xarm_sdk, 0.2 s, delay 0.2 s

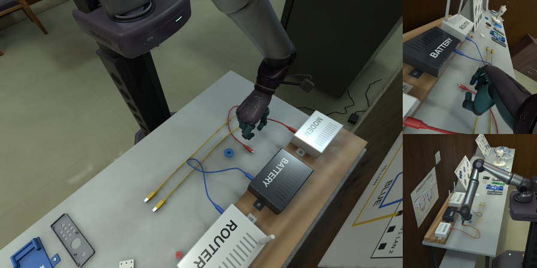R 507 10 67, 18 -3 -98, -15 -99 0, 10, tips 18 29 106, 18 65 108, 6 44 74, -10 40 66, -21 39 59. Base. Camera 621 -338 621, -38 37 -85, 77 63 -7
arm.set_servo_cartesian([507.1, 10.0, 67.0, 179.9, -10.6, -8.8])
arm.set_gripper_position(87)
arm.move_thumb(17.5, 29.4, 106.4)
arm.move_index(18.1, 64.9, 107.5)
arm.move_middle(6.0, 43.7, 73.9)
arm.move_ring(-10.0, 40.1, 66.0)
arm.move_little(-21.1, 38.6, 59.4)
base.move(0.0, 0.0, 0.0)

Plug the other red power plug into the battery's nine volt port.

arm.set_servo_cartesian([486.1, -13.5, 25.2, 179.7, -11.1, -8.5])
arm.move_thumb(17.5, 28.9, 106.4)
arm.move_index(17.5, 65.4, 107.0)
arm.move_middle(5.8, 44.0, 73.4)
arm.move_ring(-10.1, 39.9, 65.8)
arm.move_little(-20.7, 38.7, 59.4)
base.move(0.0, -0.1, 0.0)
